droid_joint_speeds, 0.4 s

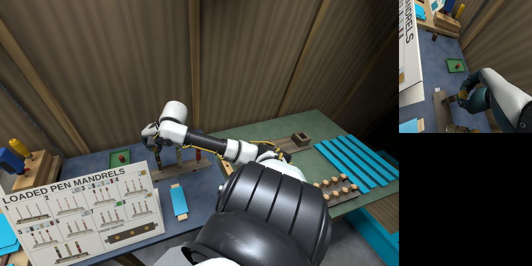R joints -4 50 121 41 -71 18, 429 -371 1005, 0 -1 -100, 99 11 0, 16, tips 16 31 125, 24 62 126, 6 63 125, -10 41 57, -22 41 52. Torso joints 447. Base. Head -58 45. Camera 34 -75 1552, 38 -60 -71, -85 -53 0

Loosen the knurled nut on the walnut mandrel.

[0.41, 0.11, -0.47, 1.32, -0.25, -1.95, 0.98, 0.000, 0.000, 0.000, 0.000, 0.000, 0.000, 0.000, 0.000, 0.000, 0.000, 0.000, 0.000, -0.002, 0.004, -0.004, 0.000, 0.000, 0.000, 0.000, 0.00, 0.00]
